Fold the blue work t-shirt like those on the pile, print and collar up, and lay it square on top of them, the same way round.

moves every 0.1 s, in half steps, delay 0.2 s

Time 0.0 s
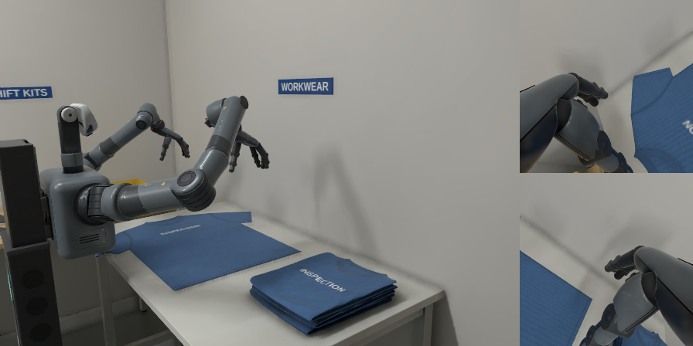C512 R484569617500600500582500558096t517487622i529606624m506607625r482607621e454567527 L404575721500600500418500443096t517513622i529394623m506393625r482393621e310582713

hold
R497496492498502500500 L498498502496500503500
R494492483492506501500 L497494506493498505500
R492486475488510502500 L497490510487498510500e514484502
R490482469486512502500 L495490511484498512500e510470501
R489482465484512502500 L494488515484496512500e508464499
R488480459482514501500e490468497 L494486515482496513500e512466500
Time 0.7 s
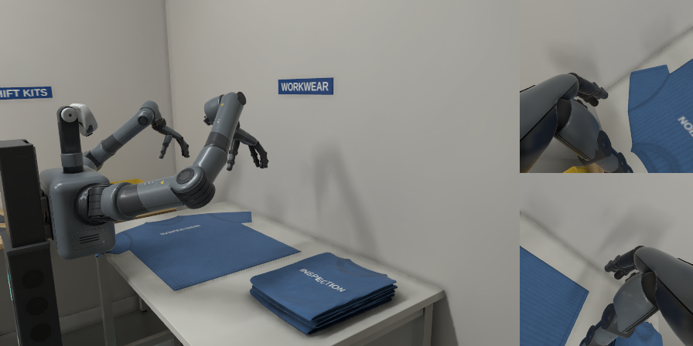C512 R483566612498600493585505552096t517487622i529606623m506607625r482607621e453564528 L403574722494599491419490443096t517513622i529394623m506393625r482393621e312578714

R488478457480514501500e485460494 L494486517480496515500e520470501
R486476456478516503500e485458494 L492484517478496515500e524470499
R485476454478516503500e485462496 L493484519478496515500e526472498
R485476454478516503500e477454491 L493486519478498515500e526472500
R485476454478516503500e466438485 L494486517478498515500e530474498
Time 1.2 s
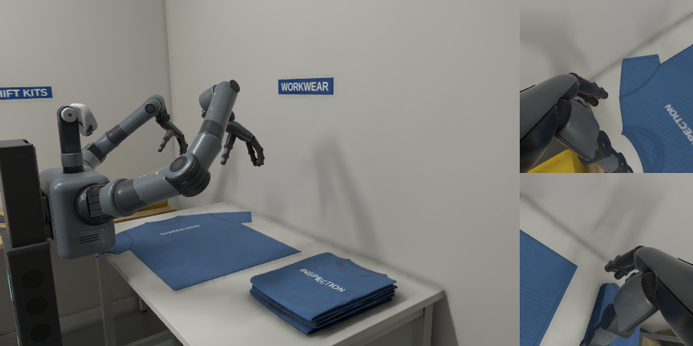C512 R479561599495597475591515538096t517487622i529606623m506607625r482607621e450555526 L401570726481594472424468444096t517513622i529394623m506393625r482393621e318570713

R487476453478516501500e455430480 L494486515478496517500e532472496
R487478453480516501500e451432483 L492488515478496517500e527464492
R487478453480516503500e449436485 L494488515478496515500e518450487
R488480457482514502500e452442490 L494488515480496513500e514444484
R488482459482514502500e455448494 L494490515482498513500e514444482
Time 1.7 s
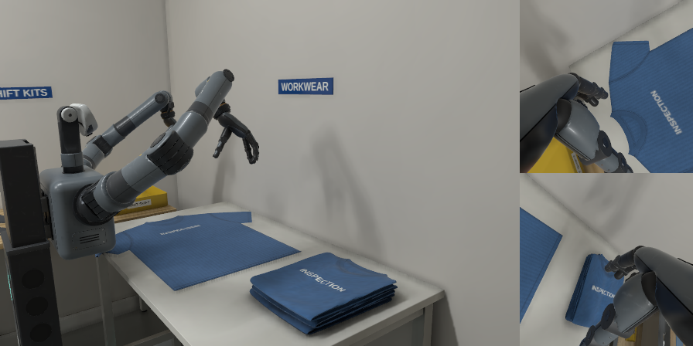C512 R475555587488590458595523521096t517487622i529606623m506607625r482607621e438538522 L399566729468582453432446451096t517513622i529394623m506393625r482393621e325560712

R491484465484512502500e459458498 L496494513485498510500e518450481
R494486471488510500500e466464501 L497494510487498510500e518456481
R495490478492508499500e476476499 L497496508491498507500e514468486
R499496490496504501500e488488502
hold
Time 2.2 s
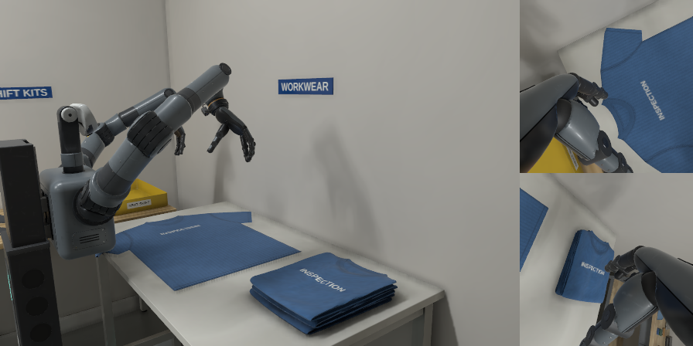C512 R473550578482584449596525508096t517487622i529606623m506607625r482607621e429528521 L397563732461572442439433458096t517513622i529394623m506393625r482393621e329548707

hold
R500504502 L500502500m500501500r500501500
R505516505502498500500t500506502i499494501m500494500r501494500 L502512500504500497500t500495502i499506501m500506500r501506500
R512530511506494499500t500511502i499489501m500488500r501488500 L506524501507500495500t500489502i499511501m500512500r501512500
R516542514508492499500t500512501i499489501m500488500r501488500 L508536503509502493500i499511501m500512500r501512500
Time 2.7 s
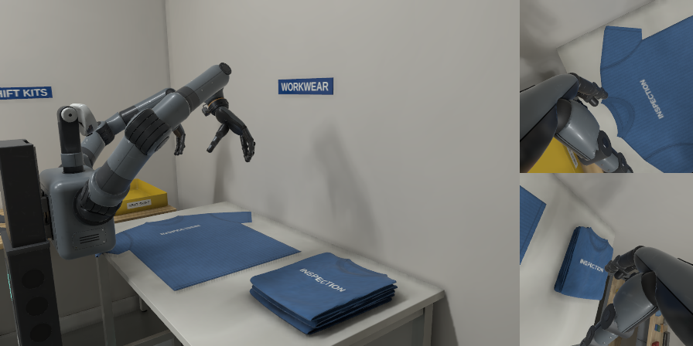C512 R473552578482584449596526508096t517488622i529604624m506606625r482606621e428528521 L397564732462572443438434457096t517512622i529395624m506395625r482395621e329548707

R517548518510492499500t500506500i500495500m500490500r500496500 L510542503511502492500i500505500m500505500r500505500
R519554520510492499500t500503500i500496500m500495500r500495500 L510544503511502492500t500497500i500504500m500505500r500505500
R521558521512492498500t500502500i500498500m500499500 L512548502511500490500t500497500i500503500
R523562521514492498500t500510501i500494501m500498500 L513552504513500490500
R523566523514490498500t500501500i500499500m500499500 L513554504515502490500m500501500
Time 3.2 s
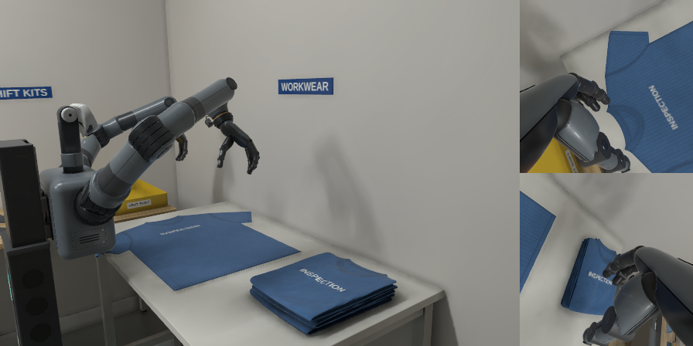C512 R478565584486588455596524517076t517500624i528593625m506592625r483593621e432532519 L401576733467580450433443453077t517501624i528408625m506407625r483408621e322552709

R524570525514488498500t500506500i500496500m500497500 L515558504515502490500t500492500i500505500m500502500
R526572525514490498500t500497499i500501499m500501500e509516493 L517562504514502488500t500501500i500501500m500501500
R526574527514490498500m500501500 L515562504516502488500t500495500i500503500m500502500
R526576527516488498500i500502500m500501500 L515564504517502490500t500502500i500498500m500499500
R528578526516488498500t500499500e517530494 L515564504516502488500
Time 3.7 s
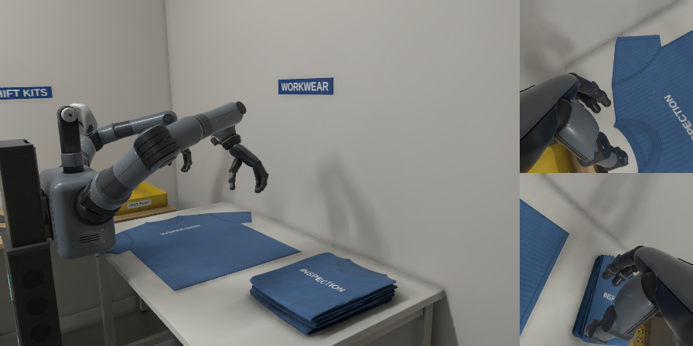C512 R485584591491593465594520529071t517503624i528590625m506592625r483592621e435537517 L405592735474589463427457447070t517497624i527411625m506409625r483409621e315556710

R530578526516488498500 L517564504516502488500m500499500e477506497
R528576526516488498500 L517564504516502488500
R528576526516488498500 L515564504514502488500
R526574525516490498500 L513564504514502488500
R526574525514490498500 L515562504515502490500
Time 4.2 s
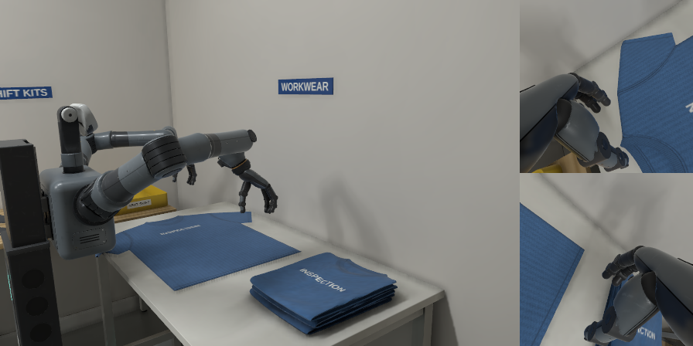C512 R493605599496597478590513541072t517502624i528591625m506592625r483592621e439544517 L410610737483596477422473444072t517497624i528409625m506409625r483409621e310559710

R526572525514490498500 L512560502515502490500
R527568522514490498500 L512558502515502490500
R525564521514490496500e516512516 L513556504515500490500
R523560521514490496500e517512520 L513552504513500490500
R521556519512492498500e517514518 L510548503511502490500
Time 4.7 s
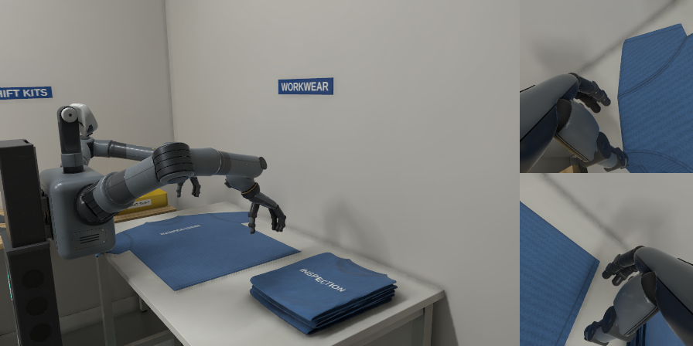C512 R500624606498599490586507551072t517502624i528591625m506592625r483592621e444548521 L414626738492599490419488442072t517497624i528409625m506409625r483409621e308563710

R518554516510492499500e517516518 L508546503511502490500
R518546514510492499500 L508538503509502493500
R514538512508494499500 L506532501507502495500
R507522509 L504518499506500497500
L502508500
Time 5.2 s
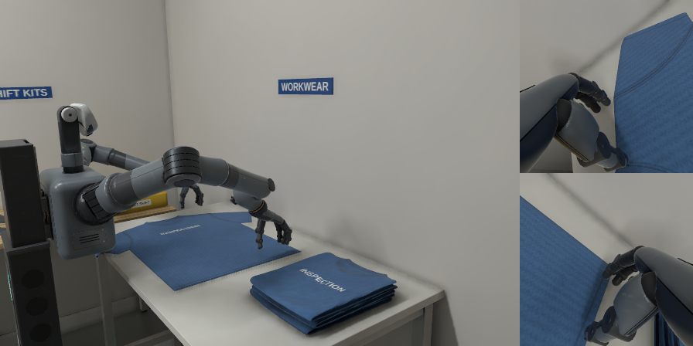C512 R505637610500600499582501557072t517502624i528591625m506592625r483591621e448552525 L417637739499600499418499443072t517497624i528409625m506409625r483409621e309566711

L500500500
R500498498
hold
hold
L500498502
hold
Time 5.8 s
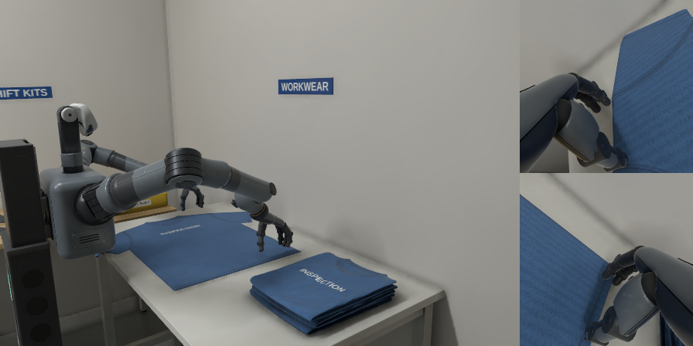C512 R505638611500600499582500557072t517502624i528591625m506592625r483591621e448552526 L417638739500600500418500443072t517497624i528409625m506409625r483409621e309567712

hold
hold
R502508500 L502508498
R502516502 L501516496
R502524502 L503524494
R500526502502500500500 L503528494
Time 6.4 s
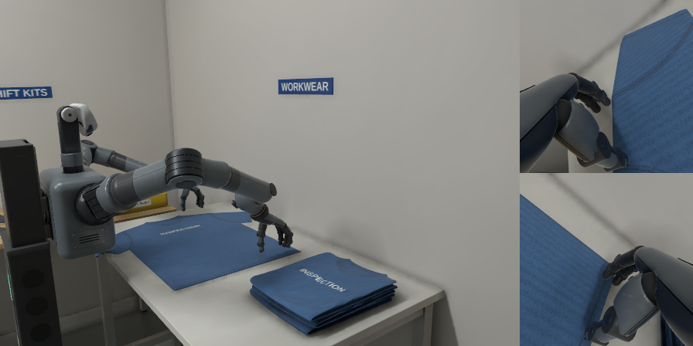C512 R505640611500600499582500557072t517502624i528591625m506592625r483591621e449553526 L417639739500600501418500443072t517497624i528409625m506409625r483409621e309568712

R500524502e506516501 L503526494
R502518502e506518499 L503520494
R502510500 L501512496
L500504498
hold
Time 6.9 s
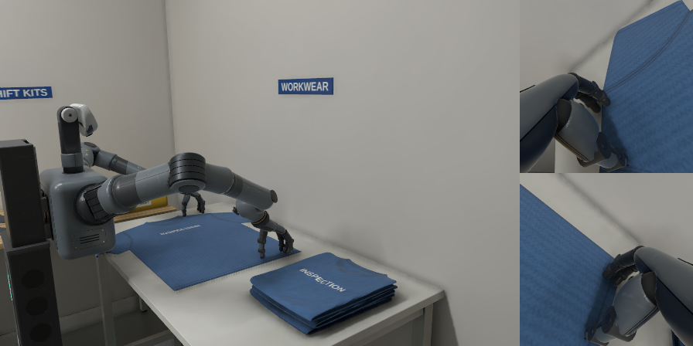C512 R506645611500600500582500557072t517502624i528591625m506592625r483591621e450556527 L418645737500600500418500443072t517497624i528409625m506409625r483409621e311570712

hold
R500500500
R500504500 L500502500
R500506500 L498506500
R500506500 L498508500
R500506500 L500506500
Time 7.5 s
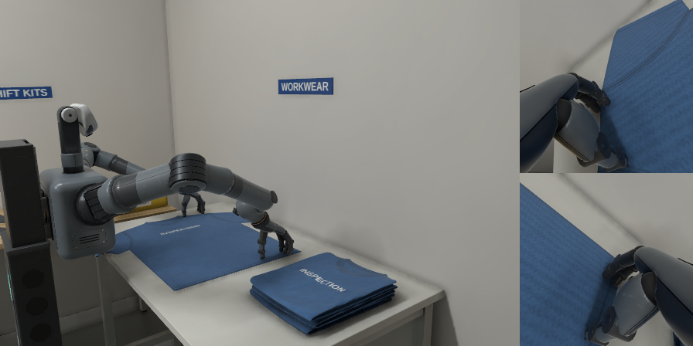C512 R506646611500600500582500557072t517502624i528591625m506592625r483591621e451556528 L418646737500600500418500443072t517497624i528409625m506409625r483409621e311570713

R500506500 L500506500t500499500i500502500m500501500r500504500
R500508500 L500508500t500495500i500504500m500502500r501506500
R500510500 L500508500498500500500t500494500
Lm500503500r500504500
R500508500 Lt500497500r500503500
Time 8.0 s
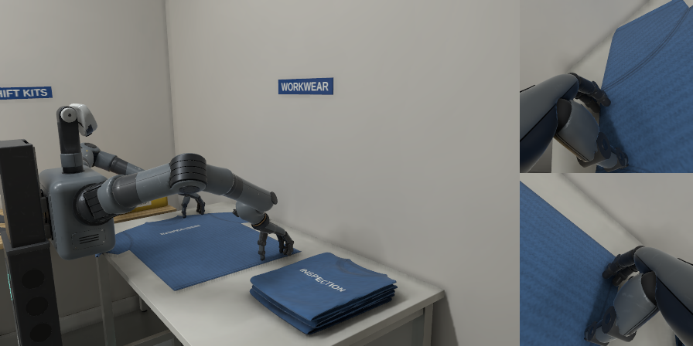C512 R506646612501600501582499557073t517502624i528591625m506592624r483591621e451556528 L418646737500600500418500443069t517496624i527411625m506410624r484414621e311571713

Li500502500m500503500r500503500
L500510500t500499500
hold
Lr500501500
Lt500499500
Lt500500499r500501500
hold
Lr500501500
Rt500503500i500498499m500497500r500497500 Lt500496500i500504500m500503500r500502500
Rt500505500i500496500m500495500r500495500 Lt500486501i499509500m500506500
Ri500495500 Lt501475499i499515500m500509500
Rt500506500i499493500m500495500r500495500 Lt502467495i498519498m500511499r500502500
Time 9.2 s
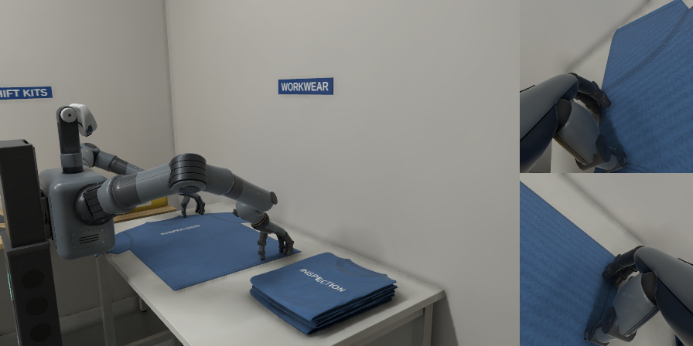C512 R506646612500600501582499557071t517502623i528590624m506591624r484590621e451556528 L418646737501600500418501443065t517495623i527413625m506413624r484419621e311571713

R500510500t500506500m500495500r500495500 Lt502470493i499518497m500511498r500505500
Rt500506500i499495500m500495500r500495500 Lt502477493i499517496m500513498r501510500
Rt500506500i499494500m500495500r500495500 Lt501487496i499513498m500512499r501512500
Rt500506500m500495500r500495500 Lt501492498i499510498m500510499r501510500
Rt500506500i500495500m500495500r500495500 L500506500t501492498i499510498m500508499r501508500
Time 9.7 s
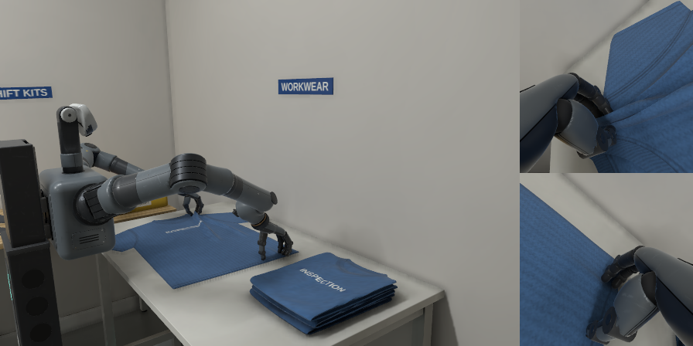C512 R506646612500600501582499557060t516506623i527583624m506584624r484582621e451556528 L418647737501600500418500443008t519458617i525437622m506430622r485427621e311571713

R502508498t500506500i500495500m500496500r500495500 L500508500t501490496i499511497m500507499r501507500
Rt501506500i500495500m500496500r500495500 L500510502t501489496i499511497m500507499
Rt501506500i500495500m500496500r500495500 Lt501487495i499512497m500507499r500504500
Rt500506500i500495500m500496500r500495500 Li499512497r500503500
R500510500t500506500i500495500m500496500r500495500 Lt501485494i499513496m500507498r500503500
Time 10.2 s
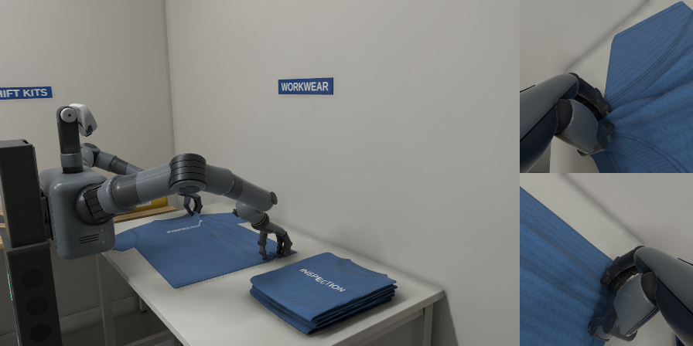C512 R506646612500600501582499557050t517511623i526576625m506578624r485575621e451556528 L418647737501600500418501443003t519458619i525440623m506438623r486439621e311571713

Ri500495500m500496500r500495500 Lt501484494i499514496m500508498r500503500
Rt500506500i500495500m500496500r500495500 Li499514495r500503500
R502510498i500495500m500496501r500495500 L498510500t501483493i499515495m500508497r500503500
Rt501506500i500495500m500496501r500495500 Lt502482492i499516494m500509497r500503500
Rt500506500i500495500m500496500r500495500
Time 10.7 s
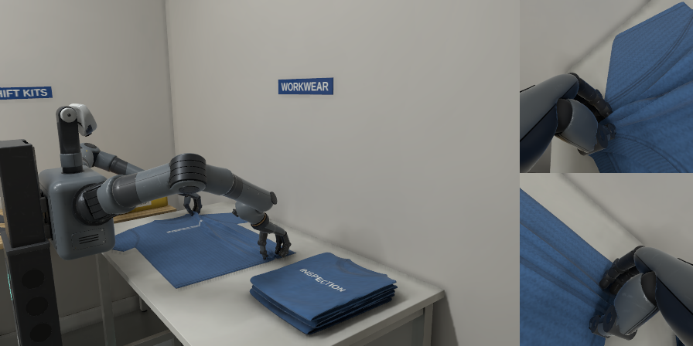C512 R505646612500600501582499557040t516515623i526570625m506572624r486567621e451556528 L418646737501600500418501443002t518459620i525440624m506439624r487443621e311571713

Rt500506500i500495500m500495500r500495500 Lt502481492
Rt500506500i499495500m500495500r500495500
R502508498t500506500i499494500m500496500r500495500 Lm500509497r500501500
Rt500506500i499494500m500495500r500495500 Li499517493m500509496
R502510500t500507500i499494500m500495500r500494500 Lt502480491
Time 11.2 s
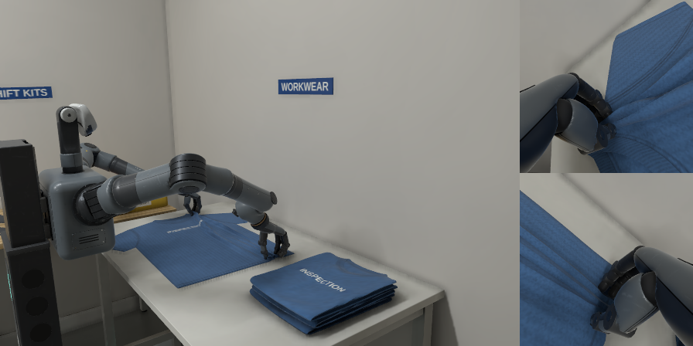C512 R505646612500600501582499557029t516519624i525564625m506565624r486560621e451556528 L418646737501600500418501443002t519459621i525440624m506440624r487445621e311571713

Rt500507500i499493499r501494500 L500510500i499517494m500509496
Rt500508499i499493499m500495500r501494500
Rt501508499i499494499m500495500r501494500 Lr500501500
Rt501508500i500495500m500495500 Li499518493m500510496
Ri500495500m500495500
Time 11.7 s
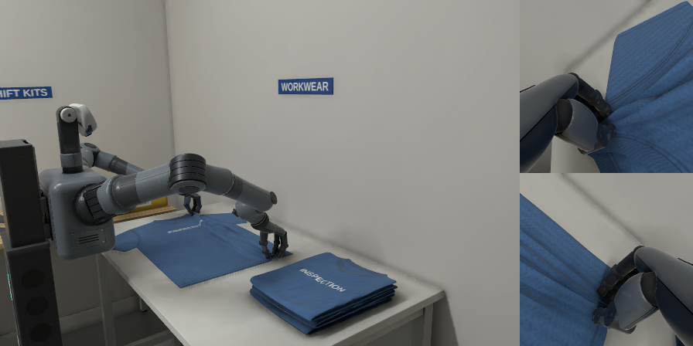C512 R505646612500600501582499557015t516526624i524556625m506558624r487551621e451556528 L418646737501600500418501443002t519459621i525440625m506441624r487446621e311571713

Rt500501500i499494499m500495500 Lt502479491
R502510498i499494498m500495500
Rm500495500 Lr500501500
Rt501506499i500498499m500499499
Rt502517496i499494497m500498498
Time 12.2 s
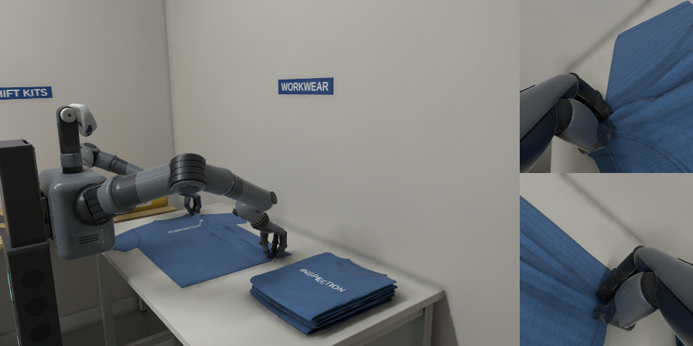C512 R506646612500600501582499557008t516527624i524551625m506552625r487548621e451556528 L418646737501600500418501443002t519459621i525441625m506441625r487447621e311571713

Rt503528492i499487495m500495497 L498508502m500510496
Rt504534487i499482492m500492496
L500510502i498519493
Rt505533486i498481491m500490495 L500510500t502478490
R502510498t505533487
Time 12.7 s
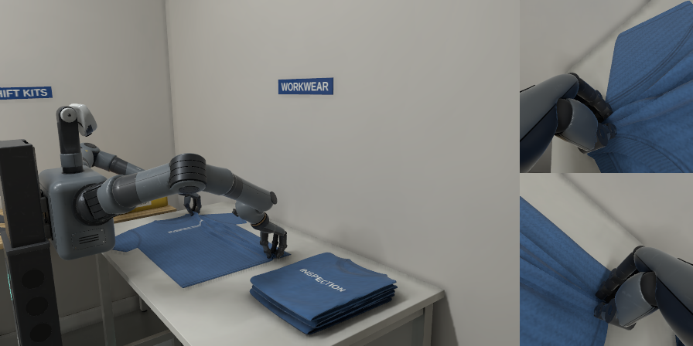C512 R505646612500600501582499557004t516531624i524551625m506552625r487548621e451556528 L418646737501600500418501443002t519459621i525441625m506442625r487448621e311571713

Lm500510495r500501500
hold
Ri498480491m500489495
hold
Rt505533486
Rt505534486
Rm500489495
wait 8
